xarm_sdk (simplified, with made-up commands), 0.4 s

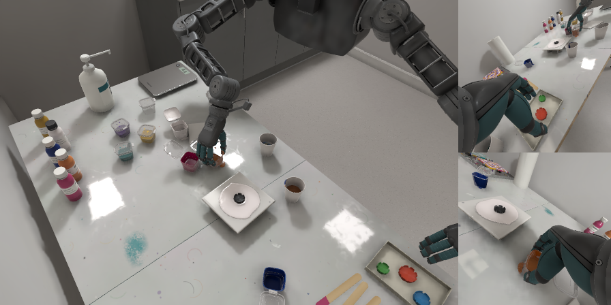R 583 15 37, -1 14 -99, 100 9 0, 44, tips 16 15 125, 21 73 125, 4 75 125, -12 73 122. L 504 642 122, -8 -12 -99, -78 62 -1, 66, tips 15 -6 125, 21 -87 125, 4 -88 125, -12 -88 122. Base. Camera 1065 478 787, -51 -44 -74, -65 76 0
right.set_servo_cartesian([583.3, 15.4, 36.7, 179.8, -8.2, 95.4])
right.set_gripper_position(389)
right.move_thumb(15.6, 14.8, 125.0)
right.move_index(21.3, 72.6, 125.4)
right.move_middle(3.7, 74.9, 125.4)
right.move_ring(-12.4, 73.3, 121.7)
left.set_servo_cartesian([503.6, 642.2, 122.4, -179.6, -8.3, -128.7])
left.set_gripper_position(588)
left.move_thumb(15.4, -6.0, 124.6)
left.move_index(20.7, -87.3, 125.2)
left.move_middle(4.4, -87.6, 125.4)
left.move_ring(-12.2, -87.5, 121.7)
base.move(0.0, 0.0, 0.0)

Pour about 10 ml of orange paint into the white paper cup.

right.set_servo_cartesian([583.3, 15.3, 36.8, 179.8, -8.2, 95.4])
right.set_gripper_position(408)
right.move_thumb(15.5, 12.6, 124.9)
right.move_index(21.3, 74.7, 125.4)
right.move_middle(3.9, 76.9, 125.3)
right.move_ring(-12.5, 75.4, 121.7)
left.set_gripper_position(592)
left.move_thumb(15.5, -6.1, 124.6)
left.move_index(20.6, -88.1, 125.3)
left.move_middle(4.4, -87.7, 125.4)
left.move_ring(-12.1, -87.5, 121.7)
base.move(0.2, 0.0, 0.0)
